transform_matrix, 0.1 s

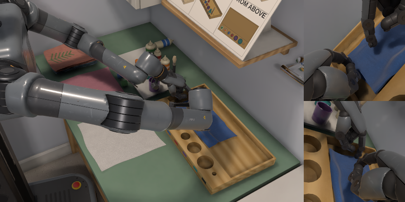R 646 -100 53, 1 4 -100, 43 90 3, 0, tips 35 77 94, 30 110 120, 6 41 65, -13 38 59. L 629 41 20, 4 0 -100, -100 5 -4, 0, tips 35 -77 94, 29 -109 121, 6 -40 65, -13 -38 60. Camera 261 -930 991, 19 70 -69, 96 -27 -1
right matrix: -0.905 0.425 0.006 0.646 0.425 0.904 0.036 -0.100 0.009 0.035 -0.999 0.053; gripper: 0.000; thumb: 0.035 0.077 0.094; index: 0.030 0.110 0.120; middle: 0.006 0.041 0.065; ring: -0.013 0.038 0.059
left matrix: -0.051 -0.998 0.040 0.629 -0.999 0.051 0.002 0.041 -0.004 -0.040 -0.999 0.020; gripper: 0.000; thumb: 0.035 -0.077 0.094; index: 0.029 -0.109 0.121; middle: 0.006 -0.040 0.065; ring: -0.013 -0.038 0.060

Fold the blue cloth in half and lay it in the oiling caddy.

right matrix: -0.912 0.409 0.007 0.644 0.409 0.912 0.027 -0.093 0.005 0.027 -1.000 0.047; index: 0.029 0.110 0.121; middle: 0.006 0.040 0.065
left matrix: -0.051 -0.998 0.035 0.633 -0.999 0.051 0.003 0.041 -0.005 -0.034 -0.999 0.019; thumb: 0.035 -0.077 0.095; index: 0.029 -0.110 0.121; ring: -0.013 -0.037 0.060
